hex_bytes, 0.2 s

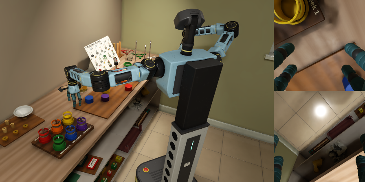R 400 643 1583, 0 100 0, -90 0 -43, 112, tips 19 -66 131, 19 66 131, -19 66 131, -19 -66 131. L -363 804 1163, -1 100 -1, -58 1 81, 70, tips 19 43 131, 19 -43 131, -19 -43 131, -19 43 131. Base. Camera 927, 3 51 86, 100 -6 0

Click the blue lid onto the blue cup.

8008008008008008000008008008008008008008008008008008008006229598088008008005D1800800800800800800800800800800800800800800800
